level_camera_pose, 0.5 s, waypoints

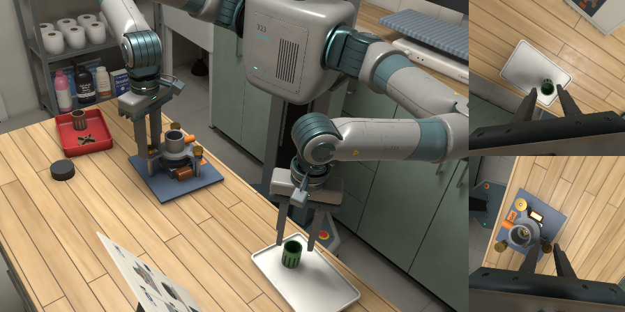R -169 677 880, 0 100 0, -56 0 -83, 35. L 163 700 623, 0 100 1, -98 0 20, 52. Camera 777, 3 62 79, 100 -5 0
R458669470500600500444500417035 L541675406500600501402500520052

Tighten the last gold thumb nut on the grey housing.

R458669470500600500560500420035
